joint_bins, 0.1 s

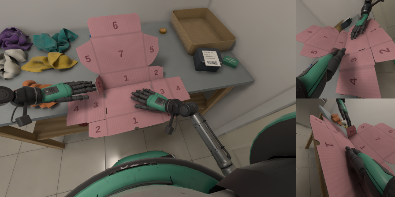R joints -17 14 -9 121 43 -50 -44, 370 -81 738, 21 21 -95, 65 70 30, 29, tips 55 104 74, 27 143 97, 4 154 101, -18 145 98, -40 123 85. L joints 2 43 -1 110 79 -68 -52, 425 229 810, 8 -15 -99, -46 87 -17, 29, tips 56 -104 74, 26 -143 97, 5 -153 102, -17 -145 97, -39 -119 90. Torso joints 249. Base. Camera 119 -14 1285, 49 -12 -86, -20 -98 2

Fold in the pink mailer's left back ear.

128 128 128 128 128 128 128 38 128 128 128 128 128 128 128 128 129 128 128 128 128 128 128 125 125 124 137 114 134 144 77 128 128 128 128 128 128 128 128 128 128 128 128 128 128 128 128 128 128 128
